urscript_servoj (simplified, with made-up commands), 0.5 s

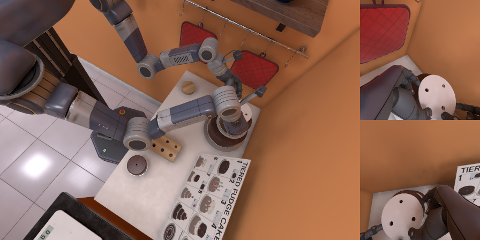R joints -4 61 -21 61 18 -87 80, 671 -9 270, 7 64 -76, 71 -57 -42, 36, tips 15 12 124, 15 83 125, 6 44 74, -10 41 66, -21 40 59. L joints -19 39 15 85 -1 -76 72, 656 74 262, 39 -71 -59, -68 -65 34, 35, tips 15 -12 125, 15 -81 125, 6 -43 74, -10 -40 66, -21 -39 59. Torso joints 636. Base. Camera 461 -346 851, -1 40 -92, 96 25 10
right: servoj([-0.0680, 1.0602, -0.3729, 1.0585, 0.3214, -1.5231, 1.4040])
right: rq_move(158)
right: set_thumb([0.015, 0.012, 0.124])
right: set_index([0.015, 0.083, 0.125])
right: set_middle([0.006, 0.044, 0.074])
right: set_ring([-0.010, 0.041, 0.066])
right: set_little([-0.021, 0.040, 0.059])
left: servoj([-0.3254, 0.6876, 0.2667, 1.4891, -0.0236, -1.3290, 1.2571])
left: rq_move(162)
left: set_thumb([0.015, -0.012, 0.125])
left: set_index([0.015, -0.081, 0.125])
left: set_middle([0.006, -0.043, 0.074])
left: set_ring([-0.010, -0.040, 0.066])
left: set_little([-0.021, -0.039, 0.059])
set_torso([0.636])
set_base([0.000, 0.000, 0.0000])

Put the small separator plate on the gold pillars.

right: servoj([-0.0934, 1.0942, -0.3623, 0.9332, 0.3319, -1.4303, 1.3852])
right: rq_move(200)
right: set_index([0.017, 0.070, 0.125])
right: set_ring([-0.010, 0.040, 0.065])
left: servoj([-0.3049, 0.7193, 0.2683, 1.3797, 0.0035, -1.2508, 1.2220])
left: rq_move(201)
left: set_index([0.017, -0.072, 0.125])
left: set_middle([0.006, -0.043, 0.075])
